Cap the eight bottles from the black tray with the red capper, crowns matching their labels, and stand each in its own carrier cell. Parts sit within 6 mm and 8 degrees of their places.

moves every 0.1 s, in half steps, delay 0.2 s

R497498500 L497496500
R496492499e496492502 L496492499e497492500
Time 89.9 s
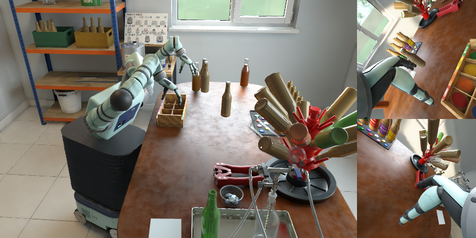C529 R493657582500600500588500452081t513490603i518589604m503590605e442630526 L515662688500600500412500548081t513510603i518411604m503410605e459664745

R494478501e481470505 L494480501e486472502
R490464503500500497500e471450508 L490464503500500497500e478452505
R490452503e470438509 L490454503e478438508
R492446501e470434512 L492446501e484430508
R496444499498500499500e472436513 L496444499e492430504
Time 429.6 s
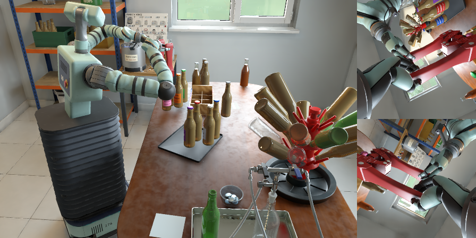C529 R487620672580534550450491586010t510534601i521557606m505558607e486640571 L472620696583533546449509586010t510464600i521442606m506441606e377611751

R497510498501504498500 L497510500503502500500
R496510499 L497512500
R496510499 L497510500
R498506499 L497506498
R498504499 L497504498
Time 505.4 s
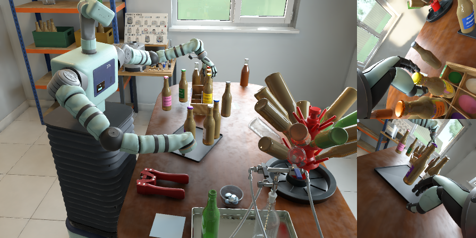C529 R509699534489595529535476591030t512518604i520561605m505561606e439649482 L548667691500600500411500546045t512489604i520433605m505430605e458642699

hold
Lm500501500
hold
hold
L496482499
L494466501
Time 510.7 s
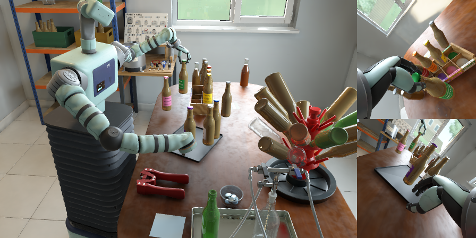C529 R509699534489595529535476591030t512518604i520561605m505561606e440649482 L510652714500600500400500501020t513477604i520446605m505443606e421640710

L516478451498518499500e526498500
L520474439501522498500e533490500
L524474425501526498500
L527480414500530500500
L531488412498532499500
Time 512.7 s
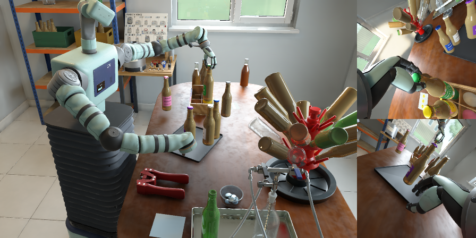C529 R509699534489595529535476591030t512518604i520561605m505561606e439649482 L547647673499600499429500570020t513477604i520446605m505443606e464627700

hold
hold
hold
hold
hold
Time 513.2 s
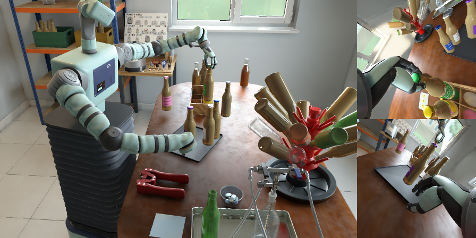C529 R509699534489595529535476591030t512518604i520561605m505561606e439649482 L547647673500600500429500570020t512478604i520447605m506444605e464627700

L496506499
L496522499
L496540499
L496552499501498498500
L495546496
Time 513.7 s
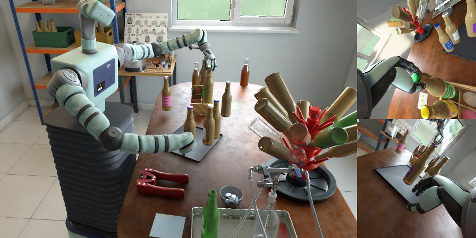C529 R509699534489595529535476591030t512518604i520561605m505561606e439649482 L547651673500600500429500570020t512478604i520447605m506444605e464628700

L495530496500500500500
L494512498
hold
hold
hold
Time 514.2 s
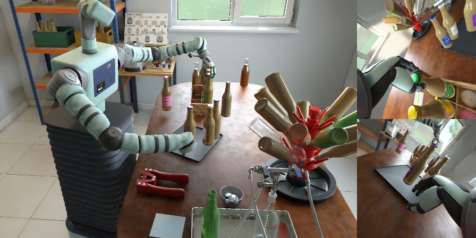C529 R509699534489595529535476591030t512518604i520561605m505561606e439649482 L547662673500600500428500570020t512478604i520447605m506444605e462635700

L497500498
L497508498
L496512499
L496512499t503479493
L497508498
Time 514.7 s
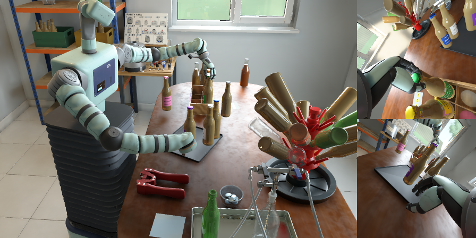C529 R509699534489595529535476591030t512518604i520561605m505561606e439649482 L547664673500600500428500570020t512478604i520447605m506444605e462636699

L497508498t502484496i499506498m499510496
Lt500495499i500502500m500503499
L496496499500498500500t499500500i500499500m500499500
L496492499t499501500i500499500m501498500
L497490500t499501500i500498500m500498500
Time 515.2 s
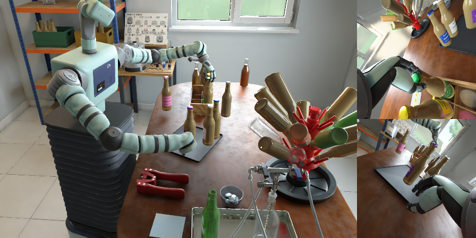C529 R509699534489595529535476591030t512518604i520561605m505561606e439649482 L547668673500600500428500570022t512479605i520446605m505443606e461639699

L497492500500502500500t500502500i500498500m500498500
Lt500505500i500494500m500495500
Lt500510500i500487500m500491500
Li499486499m500492499
Lt501506499i499491499
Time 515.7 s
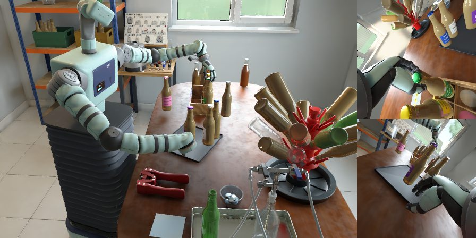C529 R509699534489595529535476591030t512518604i520561605m505561606e439649482 L547667673500600500428500570031t512483605i520440605m506438606e461638699

Li500498500
Lt501501500i500502501
hold
hold
hold
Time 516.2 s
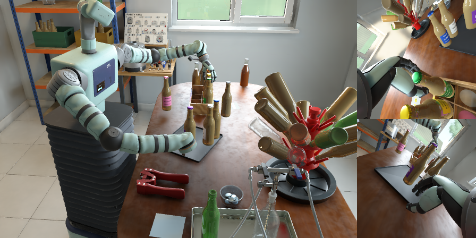C529 R509699534489595529535476591030t512518604i520561605m505561606e439649482 L547667674500600500428500570047t513490604i520431605m506431605e461638699

L496480499
L498462496
L498446483501502498500
L499438466501504498500
L501442437500506500500
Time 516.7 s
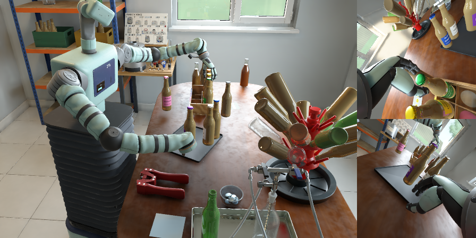C529 R509699534489595529535476591030t512518604i520561605m505561606e439649482 L547662673500600500428500570047t513490605i520432606m506431605e462636699

L502454413500508500500
L502466400500508500500e539498473
L503478396498508499500e543508465
L505488394498508499500e544512461
L503494396498508499500
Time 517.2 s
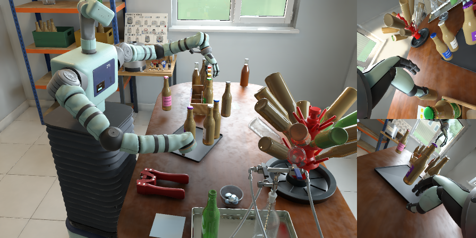C529 R509699534489595529535476591030t512518604i520561605m505561606e439649482 L548650652500600501433499574046t513490605i520432606m506431605e469630696

L503502396498508499500
L503508396500510500500
L503514396500510500500
L504518398498508499500
L503520406498508499500
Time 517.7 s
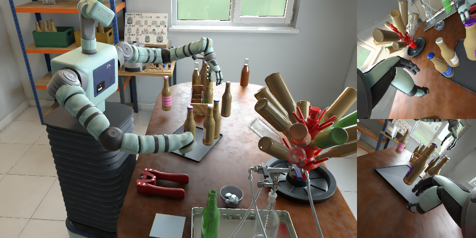C529 R509699534489595529535476591030t512518604i520561605m505561606e439649482 L550651623500600501439499580046t513490605i520432606m506431605e481633684

L502518413498506499500e530524437
L499512433498504499500
L499504456498504499500
L499498479
hold
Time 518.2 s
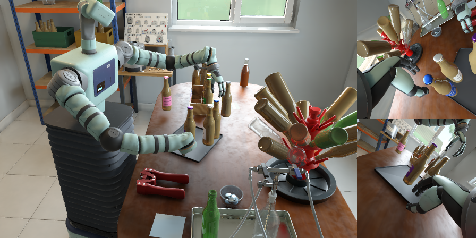C529 R509699534489595529535476591030t512518604i520561605m505561606e439649482 L551657601500600500444500583046t513490605i520432606m506431605e489638669

L497498500500500500500
hold
hold
L497496500
hold
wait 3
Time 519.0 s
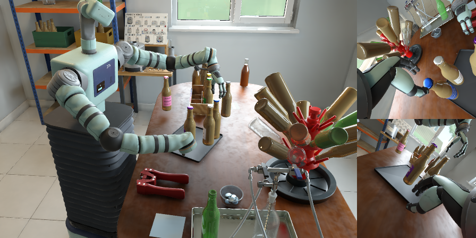C529 R509699534489595529535476591030t512518604i520561605m505561606e439649482 L551657599500600500445500583046t513490605i520432606m506431605e490638667

hold
L497498500
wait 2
L497496500
hold
L497502500
L496514502
L494528501
L494540501
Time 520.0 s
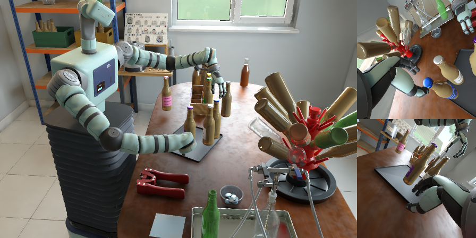C529 R509699534489595529535476591030t512518604i520561605m505561606e439649482 L551657600500600500445500583046t513490605i520432606m506431605e490639667

L496542502t500495500i500505500m500505501
L497534500
L497520500i500505500m500505500
L497506500t500496500i500506500m500506500
Lt500496500i500506500m500506500
